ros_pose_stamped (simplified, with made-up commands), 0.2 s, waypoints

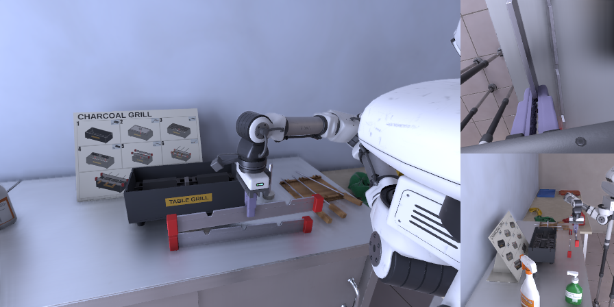R 518 173 122, -1 0 -100, 99 -12 -1, 5. Base. Camera 62 412 479, 87 -34 -36, -36 -93 1
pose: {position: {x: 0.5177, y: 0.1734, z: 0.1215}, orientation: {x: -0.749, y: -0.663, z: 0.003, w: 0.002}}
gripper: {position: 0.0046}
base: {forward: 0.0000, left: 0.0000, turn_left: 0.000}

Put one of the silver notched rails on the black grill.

pose: {position: {x: 0.5550, y: 0.1967, z: 0.1515}, orientation: {x: -0.749, y: -0.663, z: 0.001, w: 0.004}}
gripper: {position: 0.0004}
